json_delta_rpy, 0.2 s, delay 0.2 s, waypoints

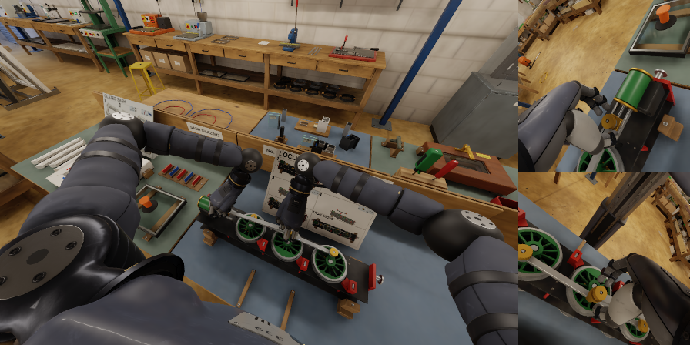R 382 46 180, 0 0 -100, -100 -3 0, 36, tips 11 22 124, 24 73 125, 7 73 125, -10 41 61, -22 40 55. L 348 284 180, 0 0 -100, 86 -51 0, 36, tips 18 -21 124, 24 -72 125, 5 -71 125, -10 -40 62, -21 -39 56. Base. Camera 121 36 721, 60 30 -74, 45 -89 0

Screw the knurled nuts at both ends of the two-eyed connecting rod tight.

{"right": {"position": {"x": -2.1, "y": -3.3, "z": 23.5}, "rotation": {"roll": 0.1, "pitch": -0.2, "yaw": -4.8}, "grip": 0.62, "thumb": {"thumb_x": 3.3, "thumb_y": -12.5, "thumb_z": 1.0}, "index": {"index_x": -0.6, "index_y": 11.5, "index_z": 0.1}, "middle": {"middle_x": -0.4, "middle_y": 11.4, "middle_z": 0.0}, "ring": {"ring_x": 0.0, "ring_y": -0.3, "ring_z": 4.0}, "little": {"little_x": 0.4, "little_y": -0.1, "little_z": 3.0}}, "left": {"position": {"x": -1.8, "y": 1.7, "z": 22.4}, "grip": 0.61, "thumb": {"thumb_x": -3.2, "thumb_y": 10.8, "thumb_z": 0.0}, "index": {"index_x": 0.0, "index_y": -13.1, "index_z": 0.0}, "middle": {"middle_x": 1.2, "middle_y": -12.6, "middle_z": 0.2}, "ring": {"ring_x": 0.0, "ring_y": 0.2, "ring_z": 3.6}, "little": {"little_x": -0.5, "little_y": -0.2, "little_z": 1.9}}, "base": {"forward": -0.2, "left": 0.0, "turn_left": 0.0}}
